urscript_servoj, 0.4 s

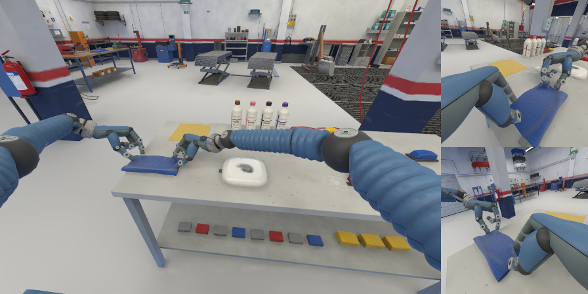R joints 85 1 69 57 -29 -16 -10, 753 303 33, -28 63 -73, 84 53 14, 16, tips 26 46 198, 28 105 200, 10 70 119, -18 64 106. L joints 80 42 77 18 -20 -81 -53, 780 541 35, -22 -54 -81, -89 46 -6, 16, tips 27 -45 198, 28 -105 200, 11 -70 119, -18 -65 106. Torso joints 287. Camera 112 16 588, 81 8 -58, 10 -99 0
servoj([1.4751, 0.0205, 1.2055, 0.9927, -0.5019, -0.2864, -0.1762]) # right
rq_move(229) # right
set_thumb([0.026, 0.046, 0.198]) # right
set_index([0.028, 0.105, 0.200]) # right
set_middle([0.010, 0.070, 0.119]) # right
set_ring([-0.018, 0.064, 0.106]) # right
servoj([1.3932, 0.7407, 1.3410, 0.3143, -0.3415, -1.4120, -0.9273]) # left
rq_move(229) # left
set_thumb([0.027, -0.045, 0.198]) # left
set_index([0.028, -0.105, 0.200]) # left
set_middle([0.011, -0.070, 0.119]) # left
set_ring([-0.018, -0.065, 0.106]) # left
set_torso([0.287])

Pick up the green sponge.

servoj([1.4814, 0.0346, 1.2050, 1.0074, -0.5006, -0.2869, -0.1767]) # right
set_thumb([0.026, 0.045, 0.198]) # right
set_index([0.027, 0.105, 0.200]) # right
set_ring([-0.018, 0.065, 0.106]) # right
servoj([1.4045, 0.7686, 1.3367, 0.3712, -0.3457, -1.3863, -0.9156]) # left
set_thumb([0.026, -0.046, 0.199]) # left
set_index([0.028, -0.104, 0.200]) # left
